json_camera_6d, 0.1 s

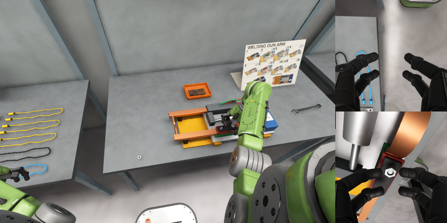R 323 85 819, -14 65 74, 57 67 -48, 25, tips 18 -21 130, 18 20 131, -18 20 130, -18 -20 131. L -567 289 602, 0 58 81, 16 80 -57, 45, tips 19 31 146, 18 -31 146, -18 -31 147, -18 31 146. Base. Head -9 54. Camera 823, 0 -58 -81
{"right": {"position": [0.323, 0.085, 0.819], "rotation": [0.812, -0.353, 0.465, 0.566, 0.670, -0.480], "gripper": 0.025, "thumb": [0.018, -0.021, 0.130], "index": [0.018, 0.020, 0.131], "middle": [-0.018, 0.020, 0.130], "ring": [-0.018, -0.020, 0.131]}, "left": {"position": [-0.567, 0.289, 0.602], "rotation": [0.987, -0.133, 0.093, 0.163, 0.803, -0.573], "gripper": 0.045, "thumb": [0.019, 0.031, 0.146], "index": [0.018, -0.031, 0.146], "middle": [-0.018, -0.031, 0.147], "ring": [-0.018, 0.031, 0.146]}, "base": [0.000, 0.000, 0.000], "head": [-0.151, 0.949]}

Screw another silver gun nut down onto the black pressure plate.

{"right": {"position": [0.330, 0.089, 0.815], "rotation": [0.417, -0.625, 0.660, 0.906, 0.343, -0.247], "gripper": 0.016, "thumb": [0.018, -0.015, 0.130], "index": [0.018, 0.015, 0.131], "middle": [-0.018, 0.016, 0.130], "ring": [-0.018, -0.015, 0.131]}, "left": {"position": [-0.567, 0.289, 0.602], "rotation": [0.987, -0.134, 0.092, 0.163, 0.803, -0.574], "gripper": 0.046, "thumb": [0.019, 0.031, 0.146], "index": [0.018, -0.032, 0.146], "middle": [-0.018, -0.031, 0.147], "ring": [-0.018, 0.031, 0.146]}, "base": [0.000, 0.000, 0.000], "head": [-0.151, 0.949]}
